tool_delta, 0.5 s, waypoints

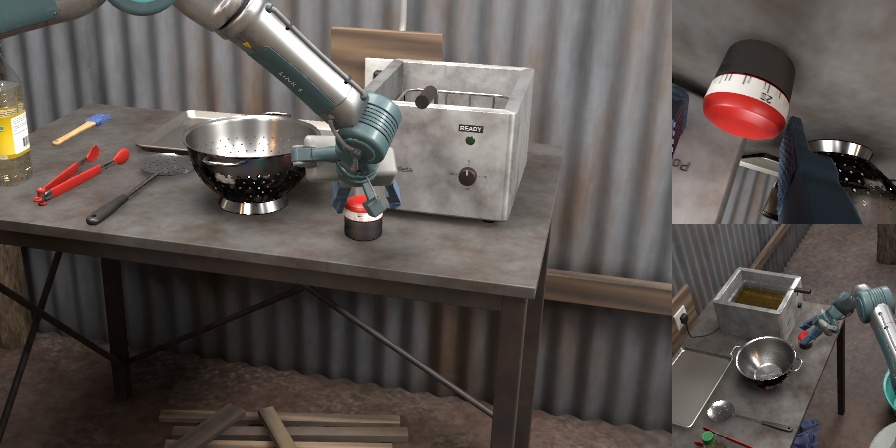R 13 564 1425, -13 71 69, -98 -1 -18, 74. Camera 1422, 0 39 92, 100 0 0

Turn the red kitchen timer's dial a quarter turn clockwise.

R504498505501499501472
